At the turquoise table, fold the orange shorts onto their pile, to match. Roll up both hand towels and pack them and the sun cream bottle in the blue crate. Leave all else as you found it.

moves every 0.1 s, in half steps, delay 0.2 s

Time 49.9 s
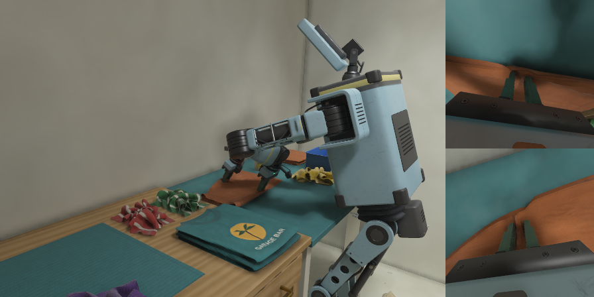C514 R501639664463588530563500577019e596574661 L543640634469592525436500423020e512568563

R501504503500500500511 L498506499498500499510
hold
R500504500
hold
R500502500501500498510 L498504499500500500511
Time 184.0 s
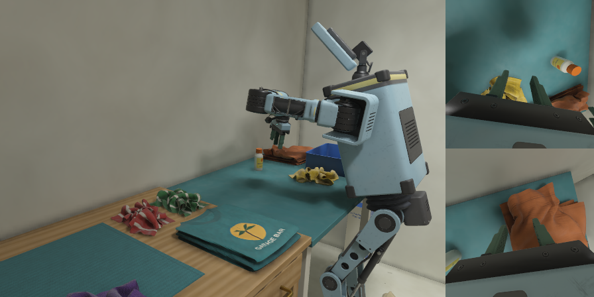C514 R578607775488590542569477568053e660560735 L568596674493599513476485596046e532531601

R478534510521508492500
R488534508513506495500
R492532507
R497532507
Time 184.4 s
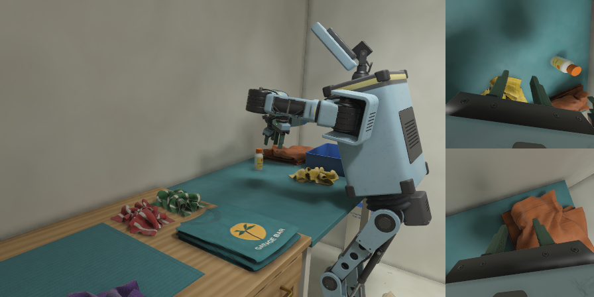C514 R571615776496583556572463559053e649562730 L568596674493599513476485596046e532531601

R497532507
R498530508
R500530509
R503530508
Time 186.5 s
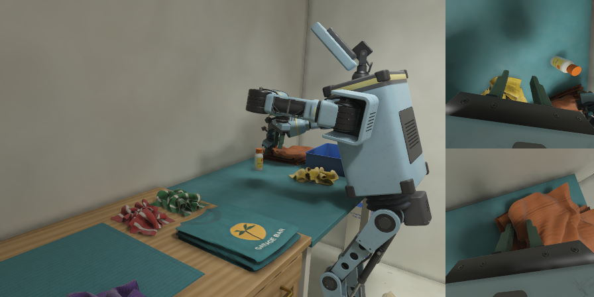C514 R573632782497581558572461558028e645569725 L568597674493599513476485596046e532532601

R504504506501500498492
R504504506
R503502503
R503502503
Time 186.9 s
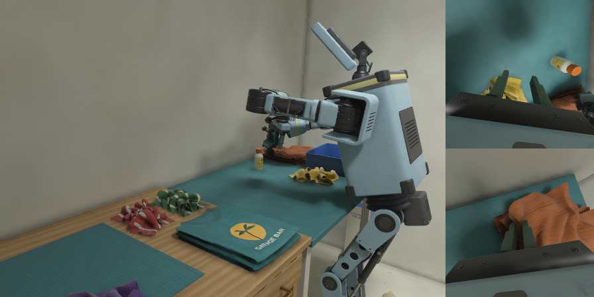C514 R574633783498581558572461558014e645569725 L568597674493599513476485596046e532531601

hold
hold
R502502501500500500493
R502502501500500500493
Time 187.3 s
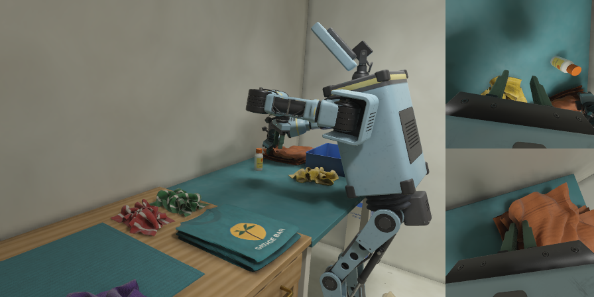C514 R574633784498581558572461558014e645569725 L568597674493599513476485596046e532532601

hold
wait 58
R500496500
R498492499
R496490500
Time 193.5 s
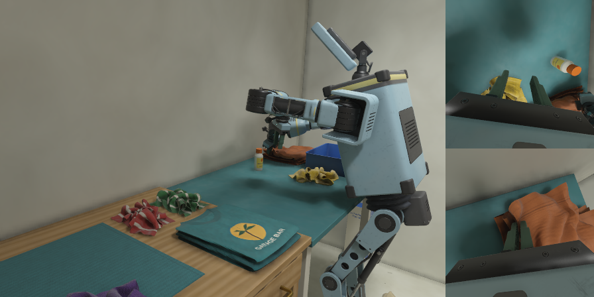C514 R574633784497581558572461558006e646569725 L568597674493599513476485596046e532531601

R494490499500500500490
R492492498
R492494498
R490496498502500501500
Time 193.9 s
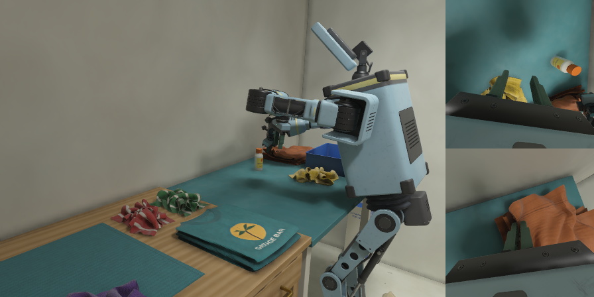C514 R573631784498581558572461558006e645568725 L568597674493599513476485596046e532531601

R490498498504502502500
R490500498504502502500
R487498499504500500500
R486498498504500500500
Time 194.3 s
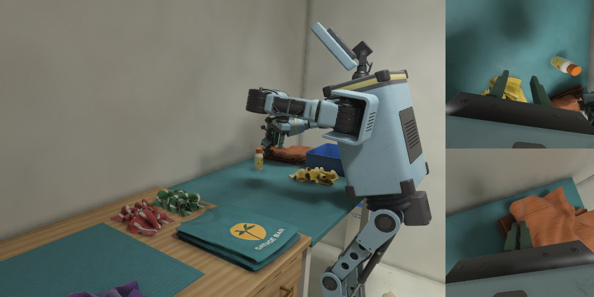C514 R571630783498580560572460556005e643568724 L568597674493599513476485596046e532531601

R486498498504502502500
R484500497504502502500
R483498499
R479498497504500500500
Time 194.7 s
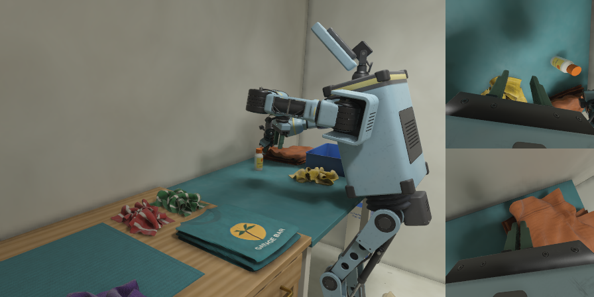C514 R568630783498579562573459555005e640568722 L568596674493599513476485596046e532531601

R481498498e471488482
R486500498502500501500e479490488
R496498500
hold
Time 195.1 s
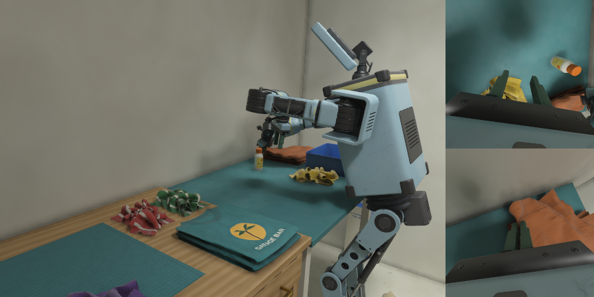C514 R565630782498577564573458554005e635567718 L568596674493599513476485596046e532531601

hold
hold
hold
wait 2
R505504498
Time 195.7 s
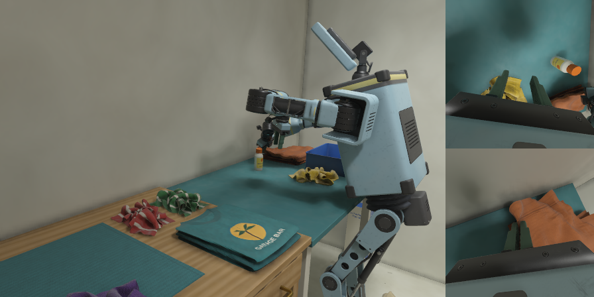C514 R564630782498577563573458554005e634566718 L568596674493599513476485596046e532531601

R513506495
R516506494499500497500
R516504494
R511504494
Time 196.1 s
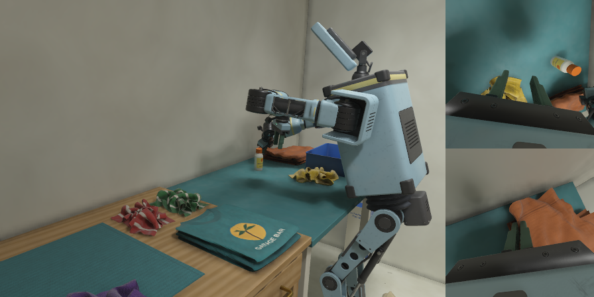C514 R566630782498577563573458554005e637567720 L568597674493599513476485596046e532532601

R512502497499502497500
R508502497497502497500
R503500497498500499510
R501498498498500499509
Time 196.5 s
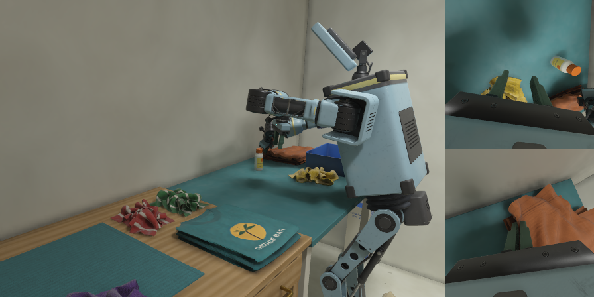C514 R569631781500578563573457554005e639567722 L568597674493599513476485596046e532532601

R501498498500500500521
R499496497500500500500
R499496497500500500510
R494492493
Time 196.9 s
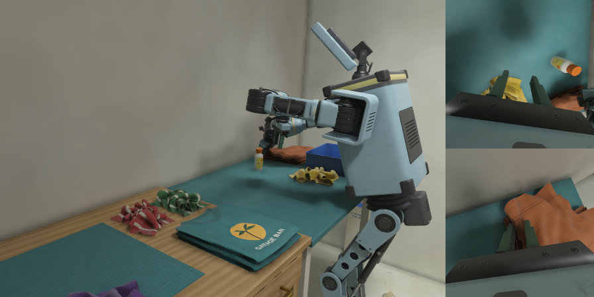C514 R569630780500578562573458554027e640567722 L568597674493599513476485596046e532532601

R489492486
R484492477
R481490474500500500504
R486486474
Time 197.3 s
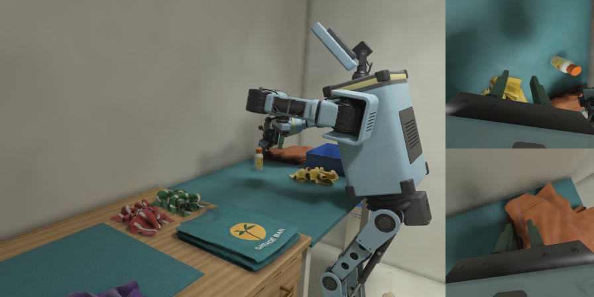C514 R567629778500578562573458554030e639566722 L568597674493599513476485596046e532531601

R493480477498498499503
R504462482491494505500
R511440481484492510503
R522424481481490513500
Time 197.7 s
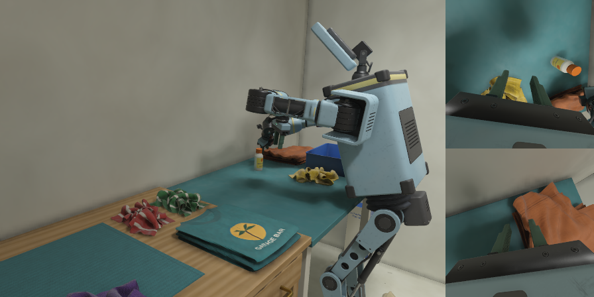C514 R565625772499579561572458555037e639565722 L568597674493599513476485596046e532532601

R526418477479488512500
R533426480478490510500
R539442483478492505505
R552452488477492503500
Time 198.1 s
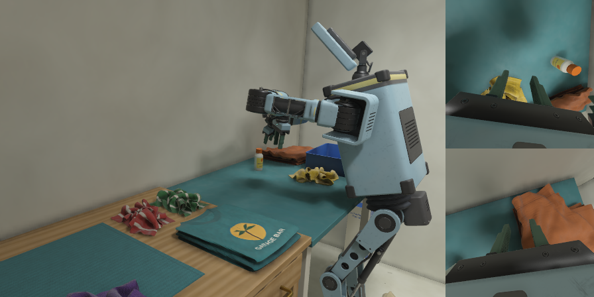C514 R569609768487586549571473566040e652560732 L568596674493599513476485596046e532532601

R560454494476492504500
R571460499476492504500
R580466504477494503505
R587472507477494503500
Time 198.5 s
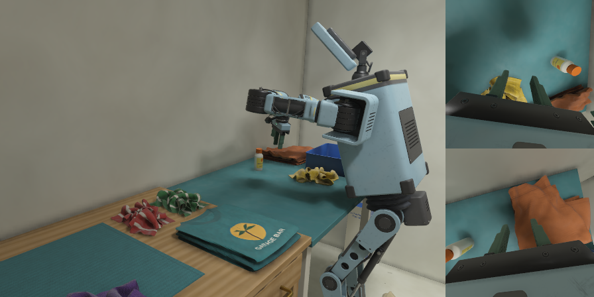C514 R581599766482592534567487573045e665555738 L568597674493599513476485596046e532532601

R587478507479494503500
R557488504
R521498503496498500500
hold
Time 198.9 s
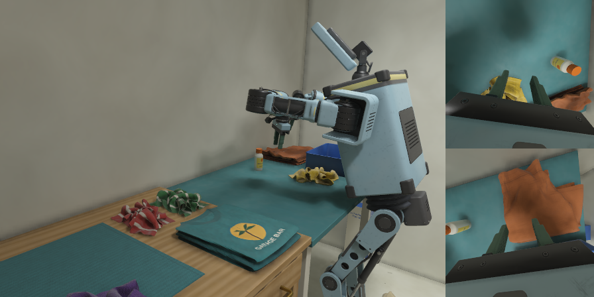C514 R599593768478596519564500577050e683553741 L568597674493599513476485596046e532532601

hold
hold
hold
R511528509497500497512
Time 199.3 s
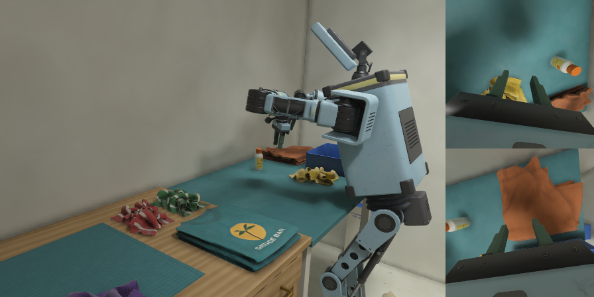C514 R599593768478596517564500577050e686553741 L568597674493599513476485596046e532532601

R522558519495500496524
R528572521496500494500
R528566521496500494521
R524560520496500494500
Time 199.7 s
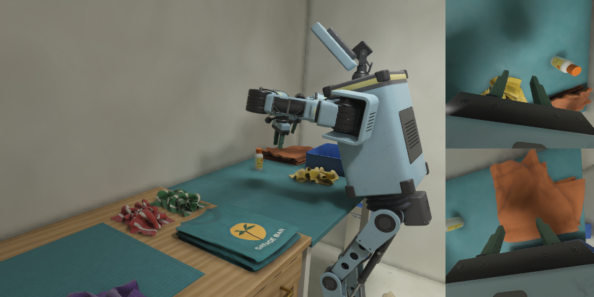C514 R602601770481597515564500577072e687555740 L568597674493599513476485596046e532532601

R521556516495500496512
R518554513495500496500
R517548512496500494512
R512542508496500494500
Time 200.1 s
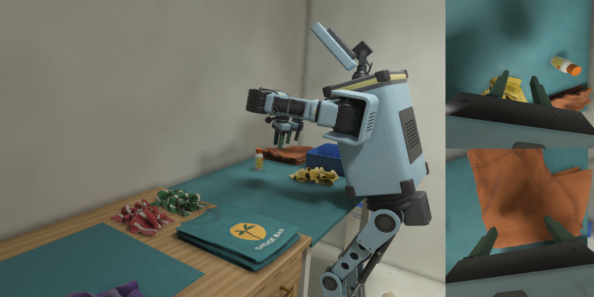C514 R607614774485598512564500577098e688559740 L568596674493599513476485596046e532531601

R507538503
R504536502499500497500
R501532503
R500530500
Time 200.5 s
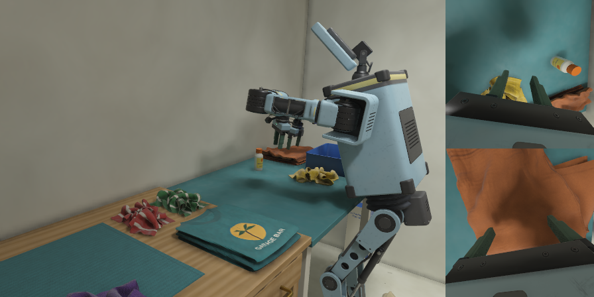C514 R610623775488599510564500577110e687562739 L568597674493599513476485596046e532531601

R500528500
R498524499
R498520499
R500518500
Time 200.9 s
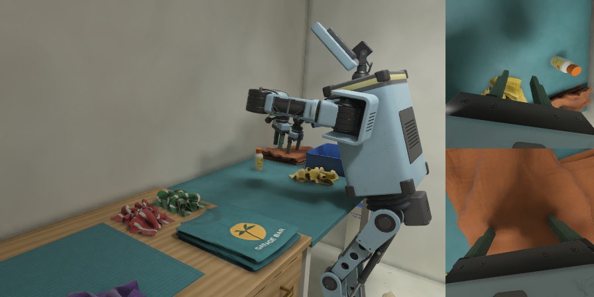C514 R610630776489599510564500577110e685565738 L568597674493599513476485596046e532531601

R502514501
R500510500
hold
hold
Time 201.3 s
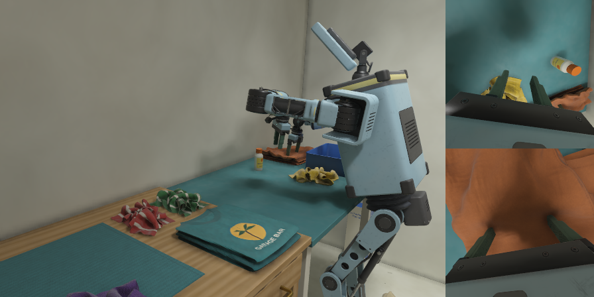C514 R610632776489599510564500577110e685566738 L568596674493599513476485596046e532531601

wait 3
R505502498
R509502495
R510502493
R510500492
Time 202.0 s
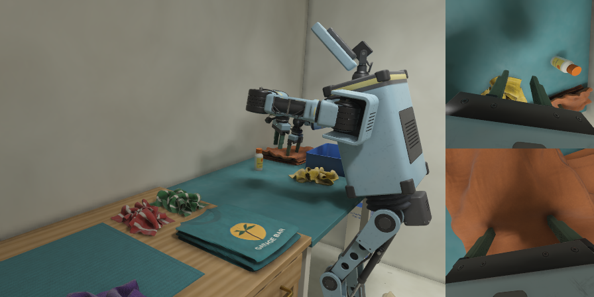C514 R610633775489599510564499577110e685566738 L568597674493599513476485596046e532532601

R510500492
R510502493
R510502493
R511502494
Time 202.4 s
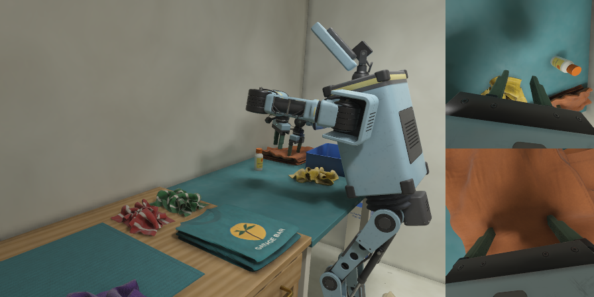C514 R612632774488599510564500577110e688565738 L568597674493599513476485596046e532532601

R512500492
R510500492
R510500493
R507498494
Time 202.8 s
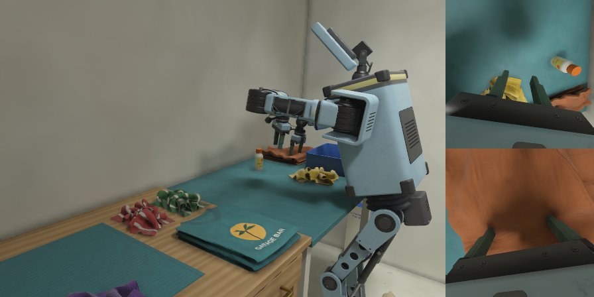C514 R614632773488599510564500577110e691565738 L568597674493599513476485596046e532532601

R506476496
R503450497498500499500e507474508
R500436500
R496436500500500500483
